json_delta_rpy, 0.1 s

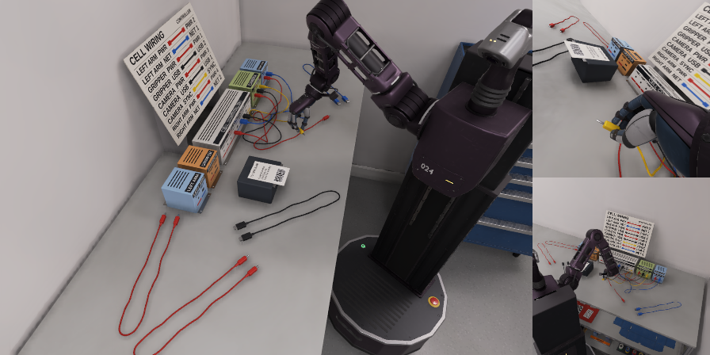R 148 -465 85, 8 15 -98, 90 -44 0, 6, tips 13 30 104, 21 48 105, 5 49 105, -8 34 48, -18 34 44. Base. Camera 857 146 831, -46 -50 -73, -74 67 0

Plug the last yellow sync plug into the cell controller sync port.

{"arm": {"position": {"x": -3.0, "y": -16.0, "z": 2.6}, "rotation": {"roll": -0.1, "pitch": -0.2, "yaw": -5.9}, "grip": 0.00}}
